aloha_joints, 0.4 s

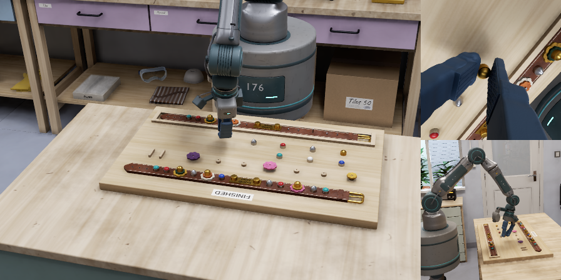R joints 8 43 107 -8 48 -102, 476 -88 68, -32 -6 -95, -93 -18 32, 14. Torso joints 264. Camera 1890 63 888, -85 -11 -51, -11 99 -3
[0.137, 0.748, 1.873, -0.145, 0.835, -1.787, 0.16, 0.264]

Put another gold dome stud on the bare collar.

[0.148, 0.645, 2.091, -0.061, 0.730, -1.660, 0.14, 0.264]
